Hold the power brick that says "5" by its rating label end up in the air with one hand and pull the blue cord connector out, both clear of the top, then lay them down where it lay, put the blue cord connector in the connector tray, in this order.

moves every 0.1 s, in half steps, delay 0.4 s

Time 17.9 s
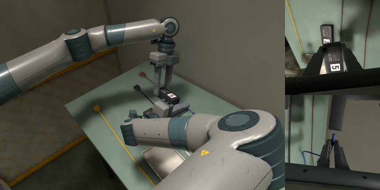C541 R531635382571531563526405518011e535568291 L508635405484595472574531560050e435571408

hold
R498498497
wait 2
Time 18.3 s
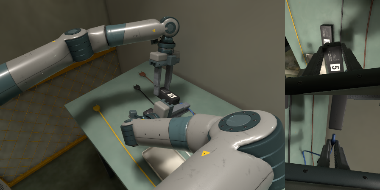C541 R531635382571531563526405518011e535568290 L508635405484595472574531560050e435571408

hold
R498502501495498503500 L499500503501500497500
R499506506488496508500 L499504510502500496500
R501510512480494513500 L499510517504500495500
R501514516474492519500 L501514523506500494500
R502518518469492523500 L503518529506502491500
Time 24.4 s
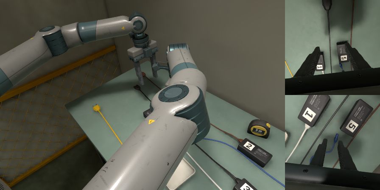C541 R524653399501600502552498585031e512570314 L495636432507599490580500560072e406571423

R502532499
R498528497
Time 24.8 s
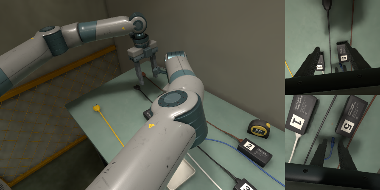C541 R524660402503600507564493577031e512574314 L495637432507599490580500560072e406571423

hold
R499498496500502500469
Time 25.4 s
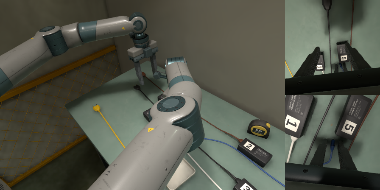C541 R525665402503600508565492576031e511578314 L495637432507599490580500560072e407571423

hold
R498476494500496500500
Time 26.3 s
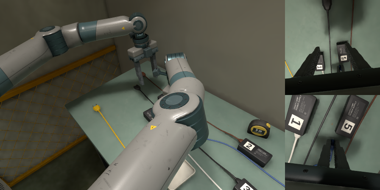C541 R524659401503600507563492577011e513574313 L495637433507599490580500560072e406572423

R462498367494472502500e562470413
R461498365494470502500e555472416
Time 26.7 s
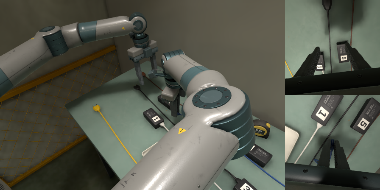C541 R520652386503600507551493586011e527562299 L495636432507599490580500560072e407572423

R463510371494472502500
R468524382492472503500
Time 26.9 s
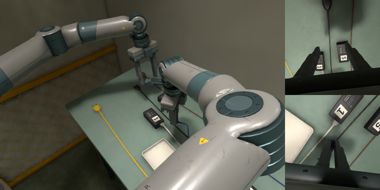C541 R518652375502600506543494590011e533559291 L496636432507599490580500560072e406572423

R478544416494476502500
R488562453494480502500e509540492
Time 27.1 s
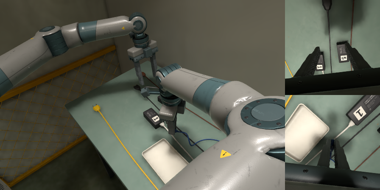C541 R514652363502600505535495594011e538556283 L495637432507599490580500560072e406572423

R495560482e502538506 L499498498
R497546495e498528511 Le508496494
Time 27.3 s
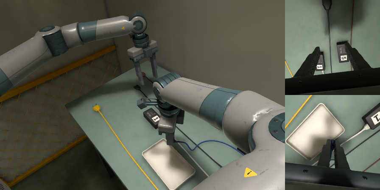C541 R511652352501600504526496596011e542555276 L495636432507599490580500560072e406572423

R499524498
hold
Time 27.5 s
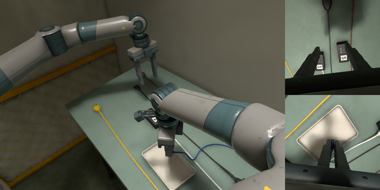C541 R509655343500600502519498598011e545556271 L495636432507599490580500560072e407572423

hold
hold
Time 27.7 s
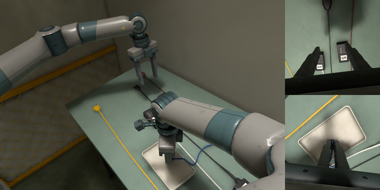C541 R509661341500600500514500599011e545560272 L495636432507599490580500560072e407572423

hold
hold
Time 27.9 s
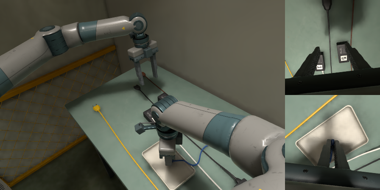C541 R509664341500600500514500599011e545561273 L495637432507599490580500560072e407571423

R499500498500498500523
hold
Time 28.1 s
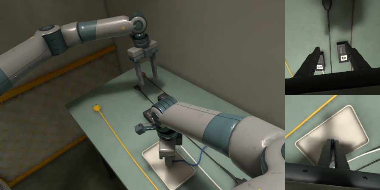C541 R508664341500600500514500599011e545561273 L495636432507599490580500560072e406571423

hold
hold
R499496498
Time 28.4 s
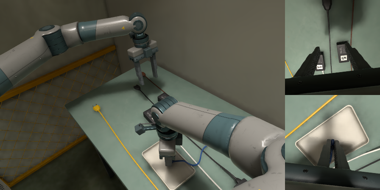C541 R508664341500600500514500599011e545561273 L495637432507599490580500560072e406571423

R498482497
R499460496502500499540
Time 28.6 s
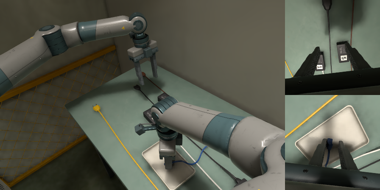C541 R508665341500600500513500599034e545561273 L495637432507599490580500560072e406571423

R500432493502502499540
R502408484500502500532
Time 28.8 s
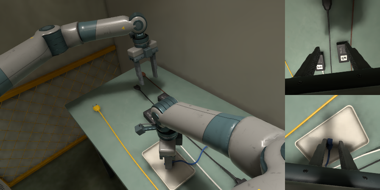C541 R508665341500600500513500599034e545561273 L495637432507599490580500560072e406571423

R501396468e505436461
R501398451e508434447
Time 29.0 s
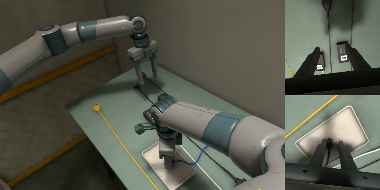C541 R508663341500600500513500599035e545561273 L495637432507599490580500560072e406571423

R501414447e509444444
R501436454e506462455
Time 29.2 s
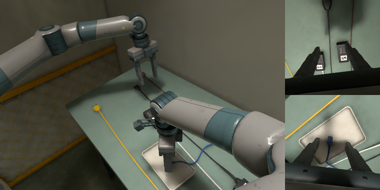C541 R508657341500600501513499599074e545558271 L495637432507599490580500560072e406571423

R500462471
R500482486
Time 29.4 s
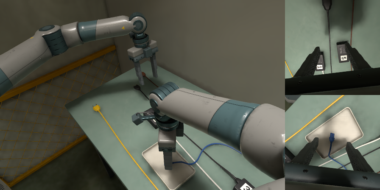C541 R509648338500600501514499599080e545552268 L495637432507599490580500560072e406571423

R499494496
hold
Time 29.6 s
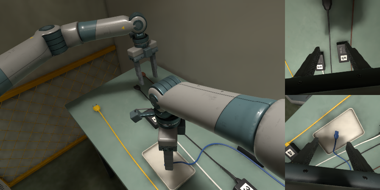C541 R509640333500600501514499599080e546546263 L495636432507599490580500560072e406571423

hold
hold
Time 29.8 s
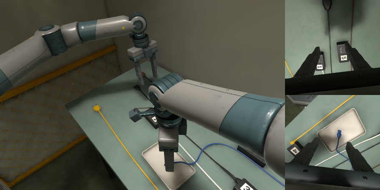C541 R509637331500600501514499599080e547544259 L495636432507599490580500560072e406571423

hold
hold
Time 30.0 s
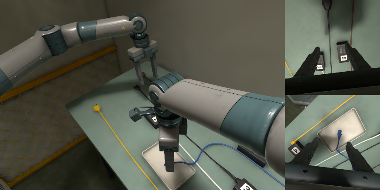C541 R509637331500600500514500599080e547543259 L495637432507599490580500560072e406571423

R500500500
hold
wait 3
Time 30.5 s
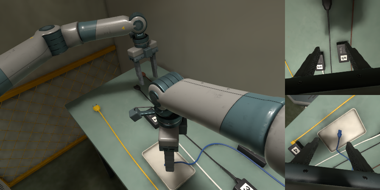C541 R509637331500600500514500599080e547543259 L495636432507599490580500560072e406571423

hold
hold
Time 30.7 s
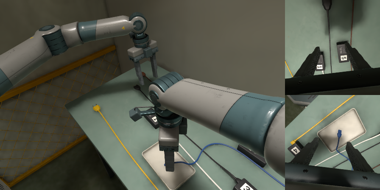C541 R509637331500600500514500599080e547543259 L495636432507599490580500560072e406571423

hold
hold
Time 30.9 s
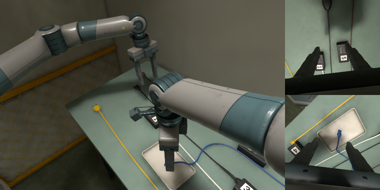C541 R509637331500600500514500599080e547543259 L495636432507599490580500560072e406571423

hold
hold
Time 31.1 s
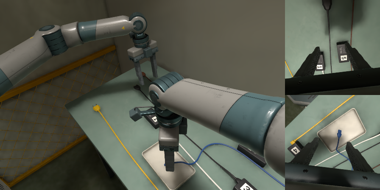C541 R509637331500600500514500599080e547543259 L495636432507599490580500560072e406571423

hold
hold
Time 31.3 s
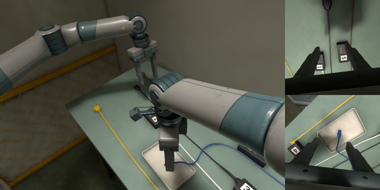C541 R509637331500600500514500599080e547543259 L495636432507599490580500560072e406571423

hold
hold
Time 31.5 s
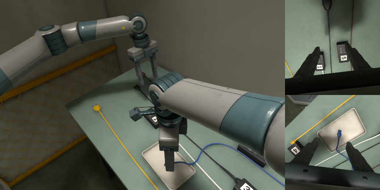C541 R509637331500600500514500599080e547543259 L495636432507599490580500560072e406571423

done
